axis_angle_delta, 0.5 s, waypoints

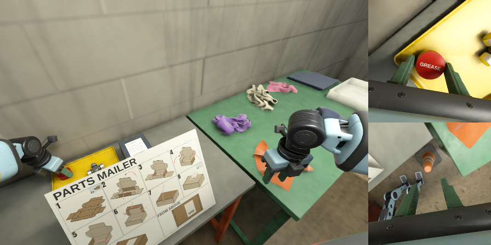R 355 -341 166, 0 0 -100, -1 -100 0, 43. L 603 415 23, 18 -10 -98, -44 -90 1, 57. Base. Head -10 40. Camera 120 -15 635, 75 -13 -64, -17 -98 0

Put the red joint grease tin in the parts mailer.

right position: 0.0 0.0 -0.1; rotation: 0.61 -0.68 -0.41 0.2
left position: -0.1 0.0 0.0; rotation: 0.63 0.64 0.45 0.1; gripper: 4.3
base: 0.0 0.0 0.0
head: 0.1 0.0
